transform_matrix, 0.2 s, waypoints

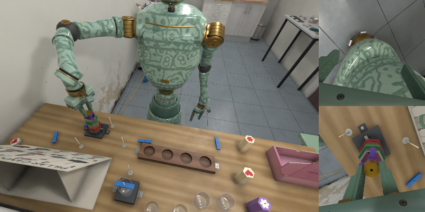R 541 -309 995, 0 0 -100, 97 -24 0, 26. L 39 289 473, 39 -18 -90, 61 -68 40, 110. Base. Camera 932 89 1522, -68 -10 -72, -18 98 3
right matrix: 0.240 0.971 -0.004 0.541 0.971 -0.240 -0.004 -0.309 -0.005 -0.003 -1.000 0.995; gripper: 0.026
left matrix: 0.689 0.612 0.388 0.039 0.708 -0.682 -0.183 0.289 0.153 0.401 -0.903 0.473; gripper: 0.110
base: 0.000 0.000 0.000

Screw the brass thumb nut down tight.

right matrix: 0.243 0.970 -0.004 0.540 0.970 -0.243 -0.004 -0.308 -0.005 -0.003 -1.000 0.996; gripper: 0.017
